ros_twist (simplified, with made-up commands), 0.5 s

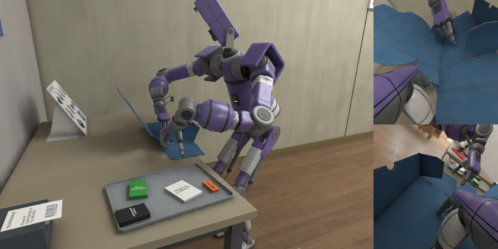R 423 -119 816, 1 1 -100, 29 96 1, 58, tips 15 -4 125, 15 94 126, 6 44 67, -10 42 60. L 531 132 829, 0 0 -100, -21 98 0, 68, tips 15 12 123, 13 -99 126, 6 -44 75, -10 -41 66. Base. Camera 1021 978 1230, -53 -80 -29, -83 56 -1

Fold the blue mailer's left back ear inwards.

right_twist: {linear: {x: 0.000, y: 0.000, z: 0.000}, angular: {x: 0.00, y: 0.00, z: 0.00}}
right_gripper: {position: 0.043}
right_thumb: {thumb_x: 0.000, thumb_y: -0.004, thumb_z: -0.001}
right_index: {index_x: -0.001, index_y: 0.006, index_z: 0.001}
right_middle: {middle_x: 0.000, middle_y: -0.002, middle_z: 0.005}
right_ring: {ring_x: 0.000, ring_y: 0.000, ring_z: 0.002}
left_twist: {linear: {x: -0.112, y: -0.062, z: 0.052}, angular: {x: 0.07, y: 0.02, z: 0.12}}
left_gripper: {position: 0.074}
left_thumb: {thumb_x: 0.000, thumb_y: 0.000, thumb_z: 0.000}
left_index: {index_x: 0.003, index_y: -0.010, index_z: -0.004}
left_middle: {middle_x: 0.000, middle_y: 0.000, middle_z: 0.000}
left_ring: {ring_x: 0.000, ring_y: 0.000, ring_z: 0.000}
cmd_vel: {linear: {x: 0.000, y: 0.000}, angular: {z: 0.000}}
